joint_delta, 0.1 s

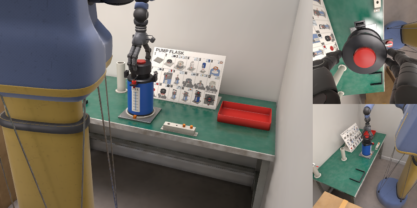R joints 102 47 -119 133 -70 -8 16, 530 -234 314, 0 1 -100, -92 40 0, 124, tips 0 -75 176, 15 73 178, -15 72 179. Torso joints 874. Base. Camera -1074 -555 846, 89 13 -43, 15 -99 2

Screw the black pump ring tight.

R501498497502500494269501t500500500i500500500m500500500 T501 B500500500
